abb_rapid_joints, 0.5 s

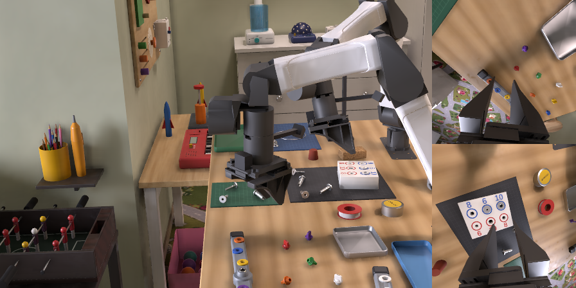R joints 42 12 102 62 70 46, 231 -27 95, -17 30 -94, 8 95 29, 36. L joints -1 26 76 76 89 44, 425 270 104, 3 -2 -100, -70 72 -4, 36. Camera 428 1352 580, 9 -94 -32, -100 -8 -5
T_ROB_R: MoveAbsJ [42.1,11.7,101.9,61.8,70.0,46.1], vmax, fine, tool0;
T_ROB_R: g_MoveTo 36.3;
T_ROB_L: MoveAbsJ [-0.7,26.2,76.1,75.9,88.8,43.6], vmax, fine, tool0;
T_ROB_L: g_MoveTo 35.6;

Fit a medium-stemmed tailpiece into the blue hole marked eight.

T_ROB_R: MoveAbsJ [46.6,10.0,98.8,56.0,79.2,36.3], vmax, fine, tool0;
T_ROB_R: g_MoveTo 35.9;
T_ROB_L: g_MoveTo 35.2;
